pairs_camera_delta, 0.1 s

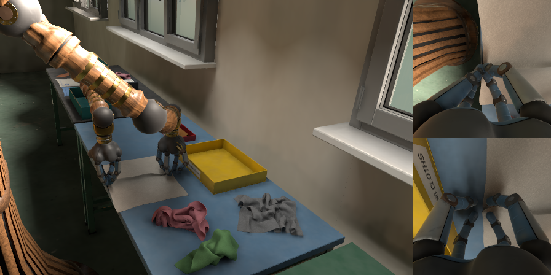R -161 151 1601, -4 91 41, -96 -15 24, 37, tips 0 -29 179, 27 -1 178, 0 28 178, -27 0 179. L -421 179 1457, -6 92 40, 28 -37 89, 4, tips 0 13 180, 6 1 182, -2 -11 181, -14 0 180. Base. Camera 808, 6 -91 -40

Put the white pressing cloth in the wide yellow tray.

R: position x=-3 y=+2 z=-1 rotation rx=+0.0 ry=+0.0 rz=-0.1 grip=-6 thumb thumb_x=+0 thumb_y=+4 thumb_z=+0 index index_x=-4 index_y=+1 index_z=+1 middle middle_x=+0 middle_y=-3 middle_z=+1 ring ring_x=+5 ring_y=+0 ring_z=+0 | L: position x=+0 y=+0 z=+0 grip=-4 thumb thumb_x=+0 thumb_y=-10 thumb_z=-5 index index_x=-16 index_y=-1 index_z=-9 middle middle_x=+3 middle_y=+17 middle_z=-10 ring ring_x=+14 ring_y=+0 ring_z=-8 | base forward=+0 left=+0 turn_left=+0.0
